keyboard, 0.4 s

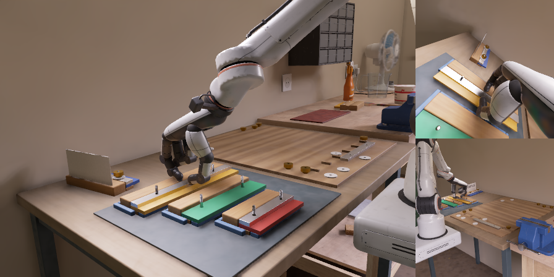R -61 288 760, -2 100 1, -77 -2 64, 9, tips 25 44 155, 25 86 157, 9 64 90, -14 61 80, -31 59 73. Camera 317, -1 24 97, 100 4 0

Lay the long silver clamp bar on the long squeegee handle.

> r5 z6 thumb 0 -2 0 index -1 7 -1 middle 0 -2 13 ring 0 -6 9 little 0 -1 5
